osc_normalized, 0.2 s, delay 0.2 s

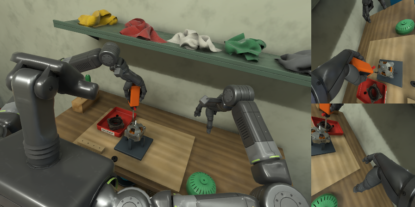R 499 -323 254, 0 0 -100, 82 57 0, 91, tips 15 -6 124, 23 100 126, 6 100 125, -10 41 66, -22 39 60. L 484 -6 273, 0 4 -100, -63 78 3, 37, tips 7 -23 123, 23 -76 125, 5 -74 126, -13 -73 122, -28 -72 109. Base. Camera -126 -300 711, 79 24 -56, 36 -93 11

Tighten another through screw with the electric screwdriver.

[-0.011, 0.003, 0.007, 0.000, 0.000, 0.000, -0.90, 0.000, 0.000, 0.000, 0.000, 0.000, 0.000, 0.000, 0.000, 0.000, 0.000, 0.000, 0.000, 0.000, 0.000, 0.000, 0.023, -0.089, 0.045, -0.002, -0.004, -0.145, 0.56, 0.047, -0.012, -0.005, -0.010, 0.013, -0.006, -0.007, -0.003, -0.002, 0.002, -0.014, 0.007, 0.000, 0.000, 0.000, 0.000, 0.000, 0.000]
